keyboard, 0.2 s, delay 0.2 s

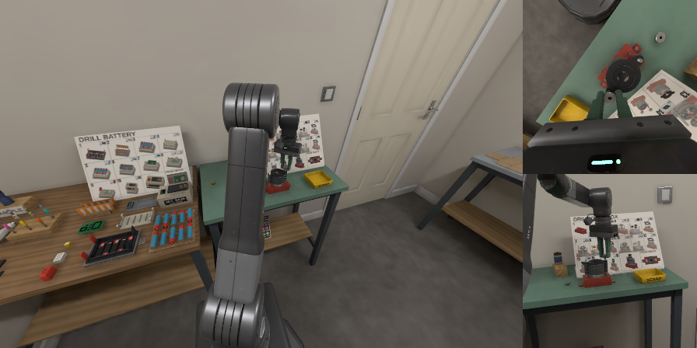R 114 454 674, 0 100 -1, -90 0 44, 21. Base. Camera 1427, 0 59 80, 100 0 0

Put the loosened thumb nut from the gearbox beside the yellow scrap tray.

> d4 r11 e3 x21
